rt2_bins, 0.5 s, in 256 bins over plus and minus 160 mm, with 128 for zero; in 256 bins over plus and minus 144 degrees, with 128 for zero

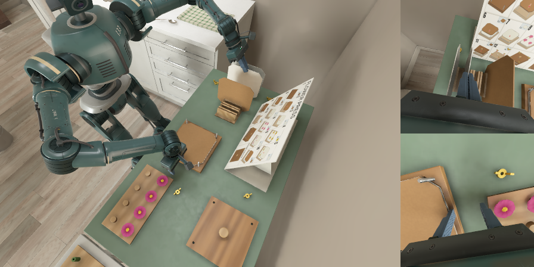R 490 -201 876, 0 0 -100, -5 -100 0, 58. L 577 318 1022, 57 -2 -82, -6 -100 -2, 1. Base. Camera 739 -449 1680, -25 46 -85, 89 46 -1

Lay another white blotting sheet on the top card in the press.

0 128 128 128 128 128 128 120 128 128 196 128 128 128 255 128 128 128
